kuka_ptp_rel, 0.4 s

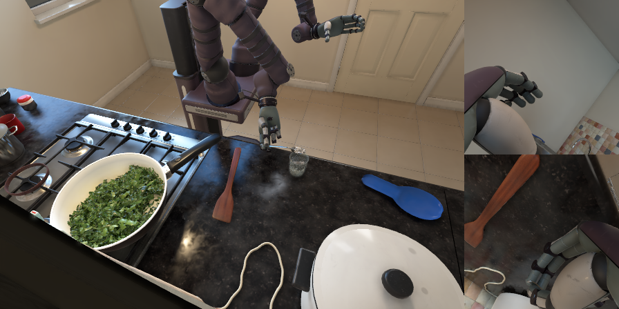R joints 24 5 16 142 76 -63 141, 362 -470 1016, 34 -94 4, 5 -2 -100, 0, tips 14 36 139, 23 47 140, 6 48 140, -9 36 58, -23 36 52. L joints 6 13 -9 141 135 82 -105, 509 68 1180, 46 -88 9, -79 -46 -41, 114, tips 15 24 137, 21 -109 141, 4 -109 141, -13 -110 136, -28 -111 118. Torso joints 526. Camera 508 -1010 1587, -30 60 -74, 92 38 -7

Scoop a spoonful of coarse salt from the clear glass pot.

R: PTP_REL {A1 2.36, A2 -13.18, A3 -3.86, A4 -4.41, A5 9.73, A6 8.68, A7 -17.73}
L: PTP_REL {A1 -0.01, A2 0.04, A3 0.01, A4 -0.06, A5 0.02, A6 -0.03, A7 0.02}
